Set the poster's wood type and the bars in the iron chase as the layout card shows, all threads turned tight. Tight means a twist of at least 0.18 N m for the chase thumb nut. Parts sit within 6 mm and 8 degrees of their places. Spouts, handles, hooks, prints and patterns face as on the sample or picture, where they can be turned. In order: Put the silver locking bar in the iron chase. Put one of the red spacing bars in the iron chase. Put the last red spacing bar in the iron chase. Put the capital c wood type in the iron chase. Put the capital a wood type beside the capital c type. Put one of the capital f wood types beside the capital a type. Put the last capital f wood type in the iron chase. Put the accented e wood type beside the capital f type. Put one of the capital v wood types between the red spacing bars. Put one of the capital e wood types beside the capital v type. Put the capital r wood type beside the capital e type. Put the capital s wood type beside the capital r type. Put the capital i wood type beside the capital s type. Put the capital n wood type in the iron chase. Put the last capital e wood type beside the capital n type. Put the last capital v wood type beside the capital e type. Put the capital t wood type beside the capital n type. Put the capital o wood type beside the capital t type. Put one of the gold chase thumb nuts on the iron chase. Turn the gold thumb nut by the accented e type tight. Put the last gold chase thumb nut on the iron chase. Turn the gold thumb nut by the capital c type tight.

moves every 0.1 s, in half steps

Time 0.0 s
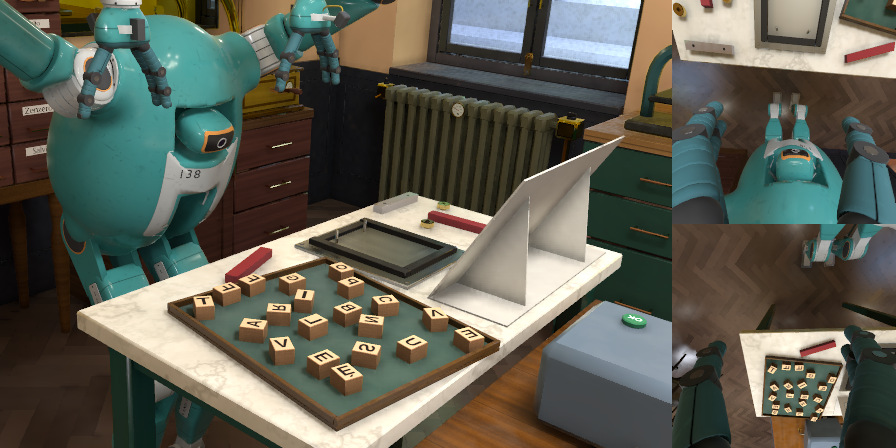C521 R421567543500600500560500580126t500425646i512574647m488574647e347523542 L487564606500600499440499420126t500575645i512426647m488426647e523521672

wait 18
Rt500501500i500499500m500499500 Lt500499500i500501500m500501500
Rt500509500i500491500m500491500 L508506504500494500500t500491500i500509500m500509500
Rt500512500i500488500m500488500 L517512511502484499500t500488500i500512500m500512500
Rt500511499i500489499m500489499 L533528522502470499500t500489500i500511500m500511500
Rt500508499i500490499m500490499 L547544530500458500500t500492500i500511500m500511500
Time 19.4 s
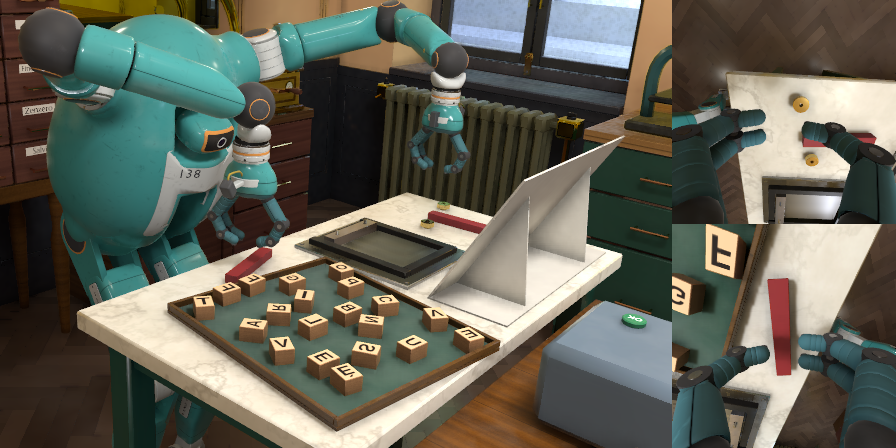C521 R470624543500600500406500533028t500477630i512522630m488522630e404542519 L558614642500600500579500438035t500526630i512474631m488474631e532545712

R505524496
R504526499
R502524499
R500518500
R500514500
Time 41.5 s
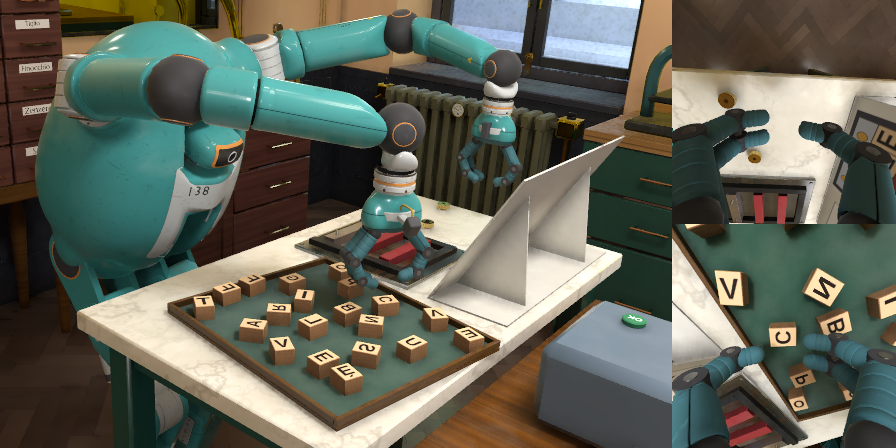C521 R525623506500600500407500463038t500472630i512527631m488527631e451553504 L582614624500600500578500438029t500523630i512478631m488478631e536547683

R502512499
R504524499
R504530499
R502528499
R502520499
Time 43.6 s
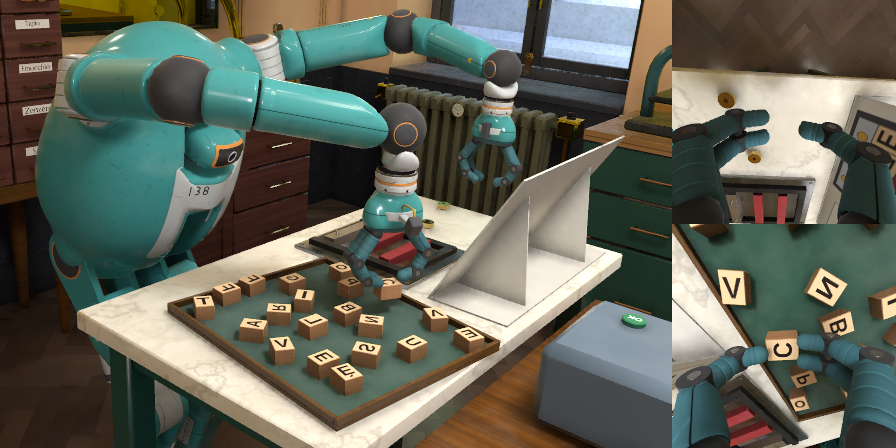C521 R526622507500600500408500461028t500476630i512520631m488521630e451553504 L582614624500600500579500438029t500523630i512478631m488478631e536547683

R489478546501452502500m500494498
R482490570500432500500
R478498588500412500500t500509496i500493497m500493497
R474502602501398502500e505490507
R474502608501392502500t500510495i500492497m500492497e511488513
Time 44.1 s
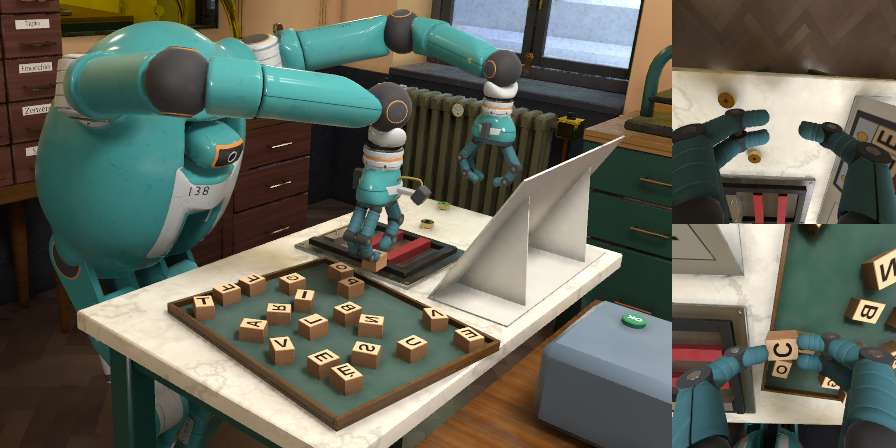C521 R521619527500600500454500411027t500476630i512520631m488520631e451550504 L582614624500600500579500438029t500523630i512478631m488478631e536547683

R473500611500390500500
R473502611500390500500
R474506607501392502500
R475510600501398502500
R479512586501412502500
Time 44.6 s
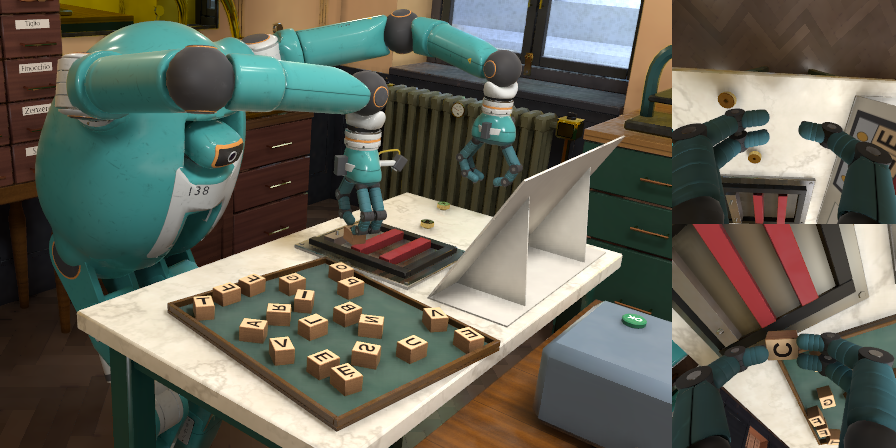C521 R514620557500600500551500414027t500476630i512520631m488520631e457550510 L582614624500600500579500438029t500523630i512478631m488478631e536547683

R484512565501434502500
R490510539500458500500e514500516
R495506521502478499500
hold
hold
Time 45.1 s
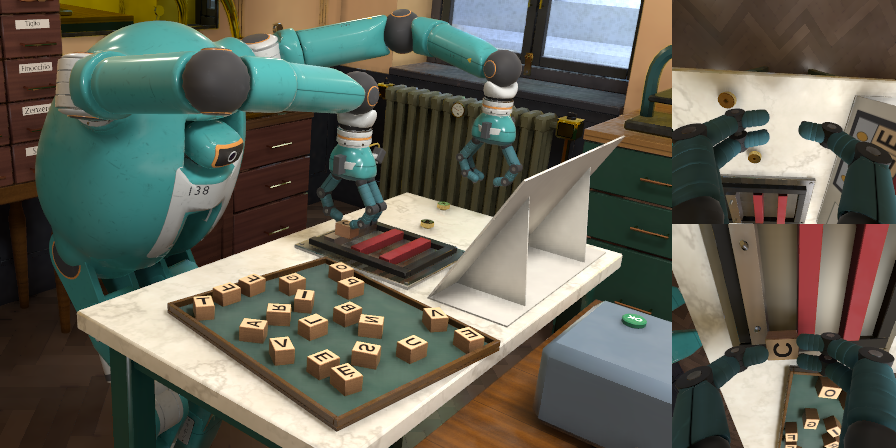C521 R512622567500600500578500438027t500476630i512520631m488520631e461551514 L582614624500600500578500438029t500523630i512478631m488478631e536547683

hold
R500500500
R503502503
R505504507
R504508505
R503510501
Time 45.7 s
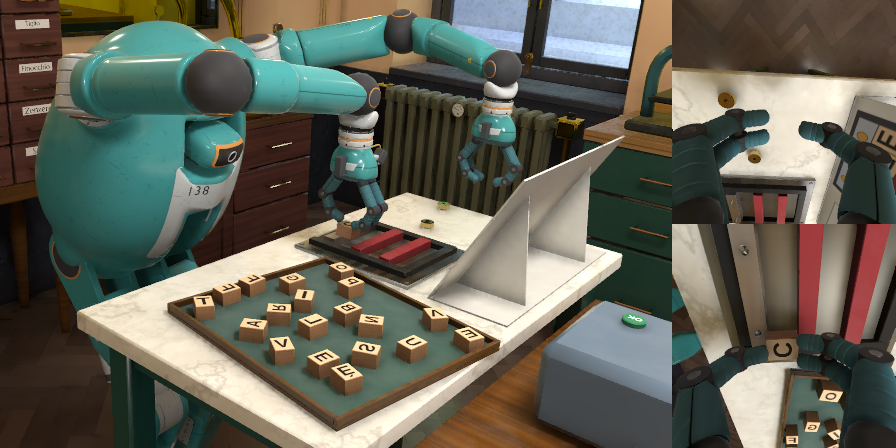C521 R513623568500600501578500438027t500476630i512520631m488520631e462552514 L582614624500600500579500438029t500523630i512478631m488478631e536547683

R500512500
R500510500
R500508500
R500506500
R500508500
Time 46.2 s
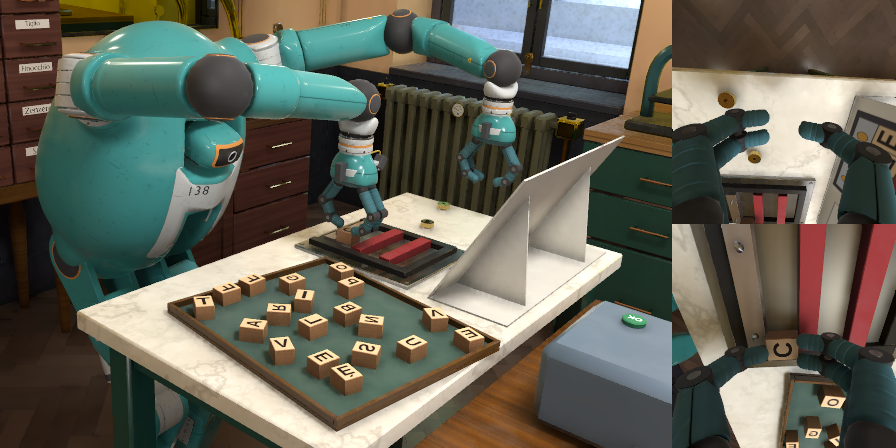C521 R513625568500600501578500438027t500476630i512520631m488520631e462553514 L582614624500600500579500438029t500523630i512478631m488478631e536547683

R500508500
R500510500
R499510498
R497510497
R497510497
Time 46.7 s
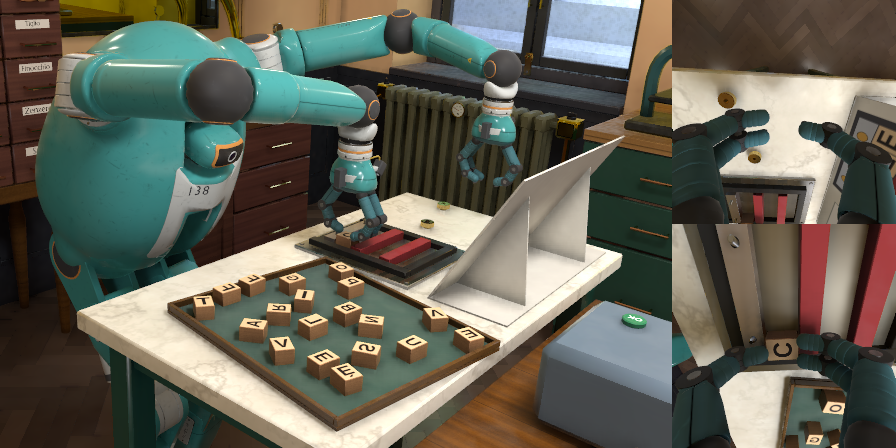C521 R512628568500600501578500438027t500476630i512520631m488520631e462555514 L582614624500600500579500438029t500523630i512478631m488478631e536547683

R497508499
hold
hold
R500500500498500501500t500507497i500494498m500495498
Rt500502499i500499499m500499499
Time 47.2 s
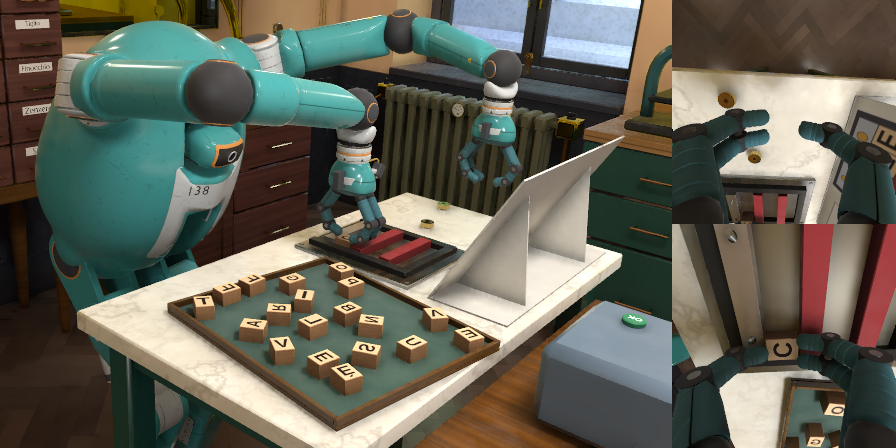C521 R512629568500600500578500438027t500476630i512520631m488520631e462555514 L582614624500600500579500438029t500523630i512478631m488478631e536547683

R502498499t500499500i500501500m500501500
R500496500t500497500i500503500m500503500
R500490500t500496500i500504500m500504500
R500484500t500496500i500506500m500506500
R499468498500504500500t500498500
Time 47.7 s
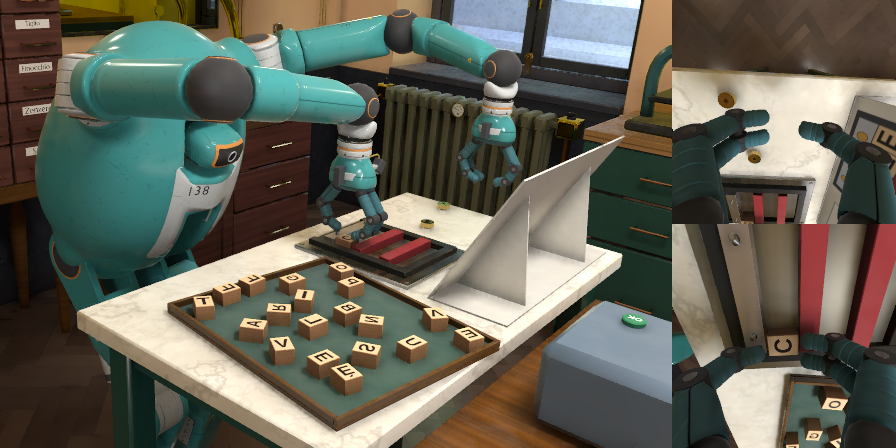C521 R512626567500600500578500437036t500472630i512525631m488525631e462554514 L582614624500600500579500438029t500523630i512478631m488478631e536547683

R497454491500508500500
R488456472500524500500m500501500
R480466450500544500500
R471482421500566500500
R463492399502586499500e426482439
